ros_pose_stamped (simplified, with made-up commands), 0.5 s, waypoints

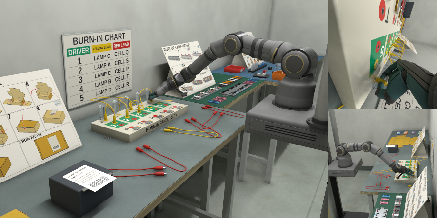R 710 -3 51, 81 -1 -58, 0 100 -1, 1, tips 13 29 90, 15 47 92, 6 38 52. Base. Camera -141 1209 499, 51 -80 -32, -84 -54 2
pose: {position: {x: 0.7102, y: -0.0027, z: 0.0509}, orientation: {x: -0.002, y: 0.889, z: -0.005, w: 0.458}}
gripper: {position: 0.0011}
thumb: {thumb_x: 0.0126, thumb_y: 0.0286, thumb_z: 0.0901}
index: {index_x: 0.0153, index_y: 0.0471, index_z: 0.0923}
middle: {middle_x: 0.0055, middle_y: 0.0375, middle_z: 0.0523}
base: {forward: 0.0000, left: 0.0000, turn_left: 0.000}

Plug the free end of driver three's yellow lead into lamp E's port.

pose: {position: {x: 0.7091, y: -0.0038, z: 0.0396}, orientation: {x: -0.002, y: 0.891, z: -0.007, w: 0.455}}
gripper: {position: 0.0000}
thumb: {thumb_x: 0.0181, thumb_y: 0.0483, thumb_z: 0.0781}
index: {index_x: 0.0199, index_y: 0.0282, index_z: 0.0775}
middle: {middle_x: 0.0055, middle_y: 0.0375, middle_z: 0.0522}
base: {forward: 0.0000, left: -0.0003, turn_left: 0.000}
